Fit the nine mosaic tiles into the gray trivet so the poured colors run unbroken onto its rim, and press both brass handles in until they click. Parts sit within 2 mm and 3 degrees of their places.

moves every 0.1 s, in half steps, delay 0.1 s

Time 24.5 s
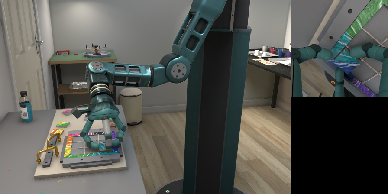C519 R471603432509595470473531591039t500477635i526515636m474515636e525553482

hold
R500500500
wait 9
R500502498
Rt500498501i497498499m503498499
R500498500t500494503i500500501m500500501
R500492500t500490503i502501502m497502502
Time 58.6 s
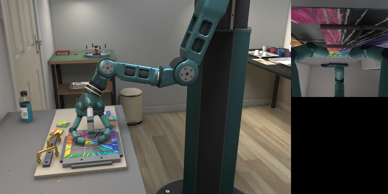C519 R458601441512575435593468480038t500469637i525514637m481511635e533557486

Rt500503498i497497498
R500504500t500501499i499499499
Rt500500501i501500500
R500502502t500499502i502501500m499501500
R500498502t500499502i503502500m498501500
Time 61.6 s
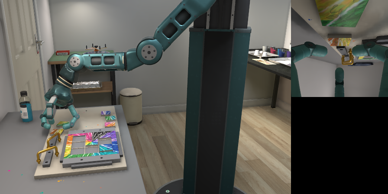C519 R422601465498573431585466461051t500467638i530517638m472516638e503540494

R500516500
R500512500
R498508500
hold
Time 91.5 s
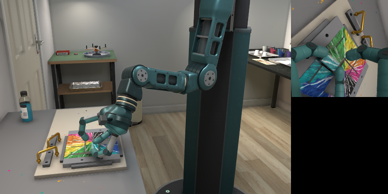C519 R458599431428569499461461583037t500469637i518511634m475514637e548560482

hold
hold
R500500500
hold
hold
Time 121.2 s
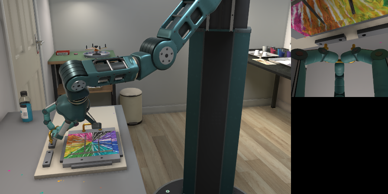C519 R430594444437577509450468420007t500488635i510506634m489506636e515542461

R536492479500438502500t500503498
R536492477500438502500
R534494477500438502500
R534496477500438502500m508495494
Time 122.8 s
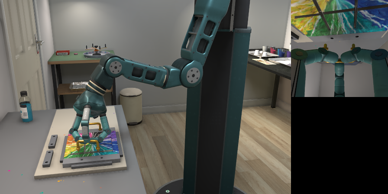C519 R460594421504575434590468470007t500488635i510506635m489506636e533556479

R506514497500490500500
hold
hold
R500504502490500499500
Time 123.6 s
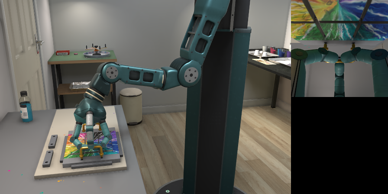C519 R462598421510570429591465479007t500488635i510506635m489506636e534557481

R500506500
R500506500
R500506500
R500506500
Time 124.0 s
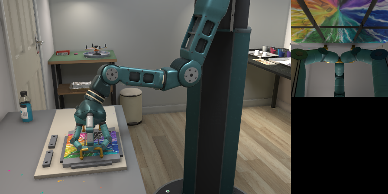C519 R462599421510569429591465479007t500488635i510506635m489506636e534557481

R500506500i496498497m507496495
hold
hold
R500504500t500507495i490494492m514492489
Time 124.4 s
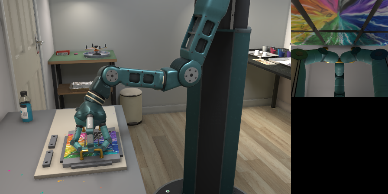C519 R462600421510569429592465479007t500489634i510506634m489506636e534557481

R500508500t500513490i483490484m520488481
R500510500t500511492i485491487m519489483
R502512500t500511491i484491485m521488481
R502516502t500512490i483490483m523487479
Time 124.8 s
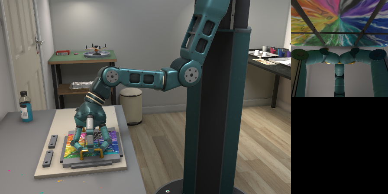C519 R461600421510569428592466479004t500491633i508504633m489506635e534557481

R502518502t500513490i482490482m524486478
R502520502
R502522502
R502522502t500511491i483490484
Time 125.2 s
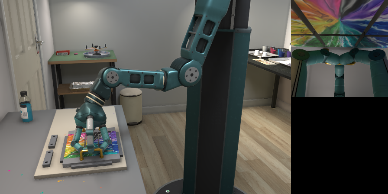C519 R461601421509569428592466479002t500493632i507504632m488507635e534557481

R502522502502500496500
hold
hold
R504526502
R504528502
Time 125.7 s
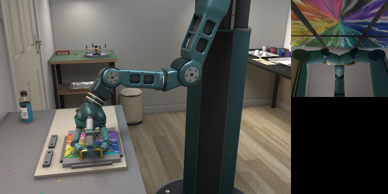C519 R461601421509568428592466479002t500493632i507504632m488507635e534557481

R504530502
R502532502
R502532504
hold
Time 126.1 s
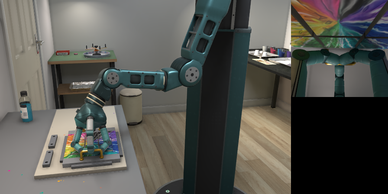C519 R461601420509568427592466479002t500493632i507504632m488507634e534556481

hold
R502526504
R502518504
R502512504
R502506502
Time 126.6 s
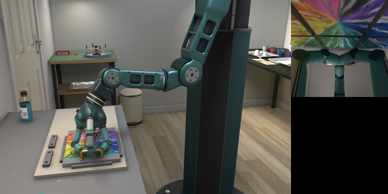C519 R461601420509569428592466479002t500493632i506504632m488507634e534557481

R502500502
R502496502
R502494502
hold
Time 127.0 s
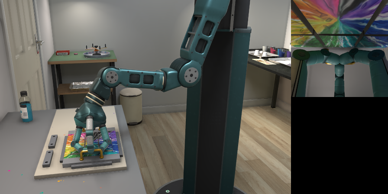C519 R461601421510570429591465479002t500493633i506504633m488507635e534557481

hold
R502496500
R502498500500500500500
hold
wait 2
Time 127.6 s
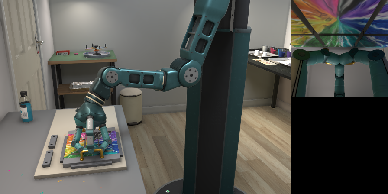C519 R462601421510570429591465479002t500493633i506504633m488507635e534557481

Rt500511490i483490482
Rt500507493i487493487m520488484
Rt500498499i499499496m508495494
Rt500489503i509505503m497502501
Rt500487503i512507503m494503501
R500498500t500486505i513507504m493504502
Rt500494502i510506503
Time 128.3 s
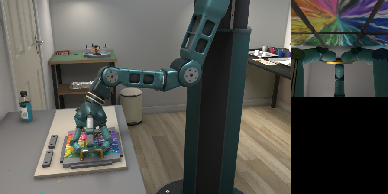C519 R462600421510569429591465479021t500480636i516509636m484509636e534557481

Rt500499501i503502501m498501501
Ri499500500
hold
R500498502
R500498504
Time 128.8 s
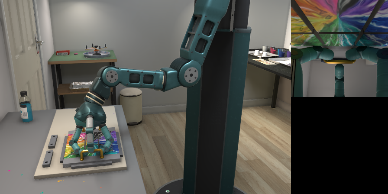C519 R462600421510570429591465479025t500479637i518511636m482511637e534557481

R500496504t500500499
R499492508
R499490510
R499492508
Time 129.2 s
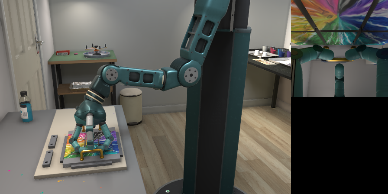C519 R461599422510570429591465479025t500479636i518510636m482511637e534557481

hold
hold
R500494506t500498500i501501500m499501499
R499486514t500492500i506504500m494504499
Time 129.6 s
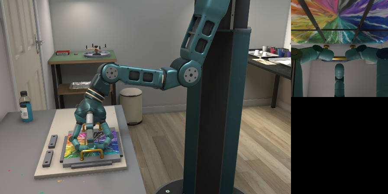C519 R461598423510570429591465479025t500479636i518510636m482511637e534557482

R496474520t500488502i511506502m489506502
R496462526t500486507i514508509m486508509
R495448538t500489508
R492438550
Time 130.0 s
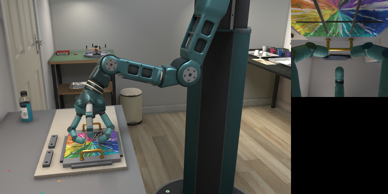C519 R461590429510570429591465479055t500464642i531518643m469518643e533557483

R491438555
R492448553
R494466544
R495484532
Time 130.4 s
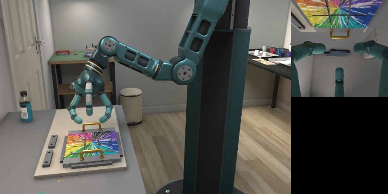C519 R459579440510570429591465479060t500462645i533519645m467519645e530556486

R497494516
hold
R500500500
hold
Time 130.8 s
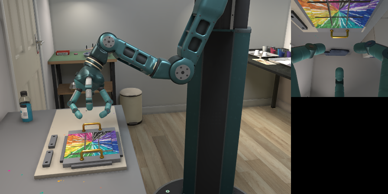C519 R459578442510570429591465479060t500462645i533519645m467519645e530556487

hold
hold
hold
hold
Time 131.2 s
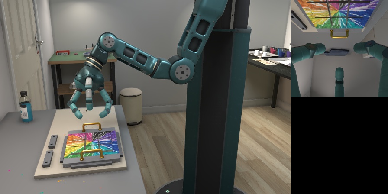C519 R459578443510570429591465479060t500462645i533519645m467519645e530556487

hold
hold
hold
hold
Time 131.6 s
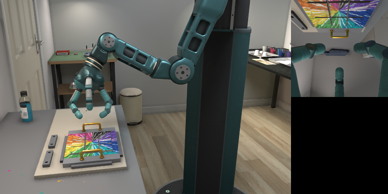C519 R459578443510570429591465479060t500462645i533519645m467519645e530556487

done
